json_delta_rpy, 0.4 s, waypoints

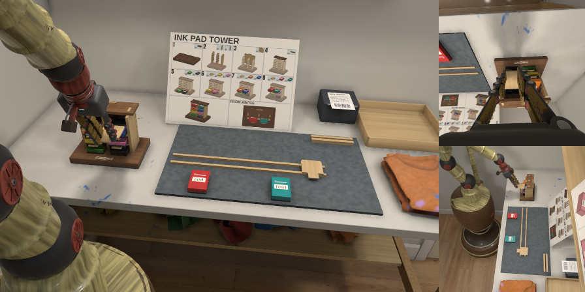R 380 176 135, 41 14 -90, -34 94 0, 27. Base. Camera -203 -417 662, 74 34 -58, 43 -90 3

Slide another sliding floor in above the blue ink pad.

{"arm": {"position": {"x": 23.6, "y": 8.2, "z": -0.5}, "rotation": {"roll": 0.0, "pitch": 0.1, "yaw": 0.0}, "grip": 0.13}}
